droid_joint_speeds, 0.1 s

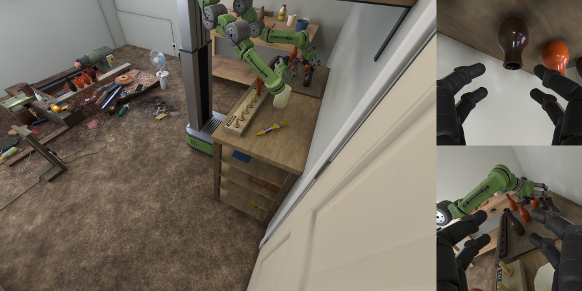R joints 20 34 32 1 132 -138 57, 582 -127 1058, -1 100 -4, 87 -1 -49, 55, tips 18 -35 147, 18 35 147, -18 35 147, -18 -35 147. L joints -2 21 12 63 -11 -79 -15, 695 299 926, 49 49 -72, -70 71 0, 61, tips 19 39 146, 18 -39 146, -18 -38 147, -18 38 146. Torso joints 806. Base. Camera 721 -1198 1514, -31 59 -75, 88 48 1

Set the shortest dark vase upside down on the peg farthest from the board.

[-0.01, -0.30, -0.59, 1.44, 0.31, -0.06, 0.69, 0.57, 0.000, 0.000, 0.000, 0.000, 0.000, 0.000, 0.000, 0.000, 0.000, 0.000, 0.000, 0.000, 0.03, -0.20, 0.38, -0.25, -0.08, 0.16, -0.01, 0.51, 0.000, 0.000, 0.000, 0.000, 0.000, 0.000, 0.000, 0.000, 0.000, 0.000, 0.000, 0.000, 0.000, 0.000, 0.000, 0.00]
